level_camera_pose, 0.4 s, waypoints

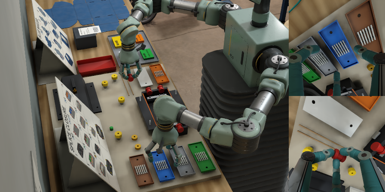R -96 1201 1652, 0 100 0, 25 0 -97, 17, tips 0 -15 144, 16 7 145, -15 7 145. L 47 1213 1155, 0 100 0, -96 0 -26, 90, tips 0 53 147, 46 -26 146, -46 -26 146. Base. Camera 1291, -2 62 78, 100 2 0
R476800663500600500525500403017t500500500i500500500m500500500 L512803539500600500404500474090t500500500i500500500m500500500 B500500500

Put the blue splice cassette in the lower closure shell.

R492794628500600500525500403002t500501500i494499498m506499498
